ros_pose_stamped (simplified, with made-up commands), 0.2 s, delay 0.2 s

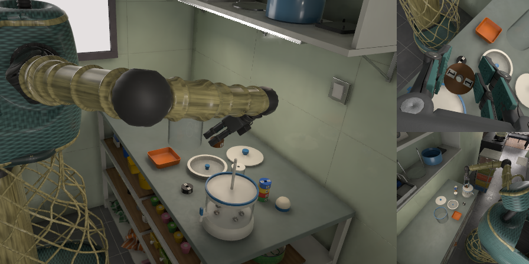R 612 -342 310, -39 54 -75, 82 57 -1, 45. Base. Camera 162 -1319 884, 33 82 -47, 94 -33 7
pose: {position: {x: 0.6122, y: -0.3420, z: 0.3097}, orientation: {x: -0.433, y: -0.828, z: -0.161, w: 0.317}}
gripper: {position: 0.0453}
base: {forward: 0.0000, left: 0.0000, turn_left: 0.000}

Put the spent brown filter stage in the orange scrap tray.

pose: {position: {x: 0.5858, y: -0.2547, z: 0.2599}, orientation: {x: -0.349, y: -0.866, z: -0.131, w: 0.333}}
gripper: {position: 0.0355}
